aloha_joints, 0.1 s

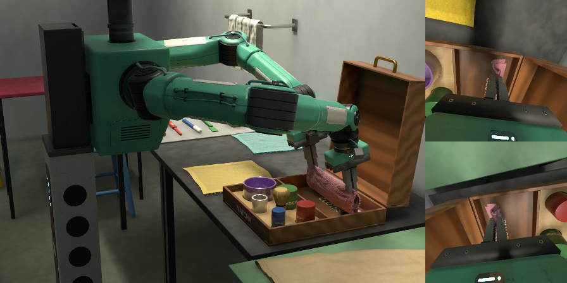R joints 105 69 -119 107 -96 63 -50, 573 -415 102, 22 4 -97, -98 1 -22, 4. L joints 95 -10 -107 75 -93 71 -3, 572 -203 102, 22 -3 -97, 98 1 22, 4. Torso joints 596. Base. Camera -321 -1751 732, 33 89 -30, 94 -35 -1
[1.664, -0.183, -1.872, 1.304, -1.627, 1.234, -0.048, 0.03, 1.833, 1.206, -2.075, 1.876, -1.681, 1.097, -0.879, 0.04, 0.596, 0.000, 0.000, 0.000]

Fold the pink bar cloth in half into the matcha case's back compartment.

[1.652, -0.185, -1.884, 1.328, -1.642, 1.222, -0.017, 0.01, 1.818, 1.223, -2.082, 1.900, -1.705, 1.087, -0.865, 0.01, 0.596, 0.000, 0.000, 0.000]
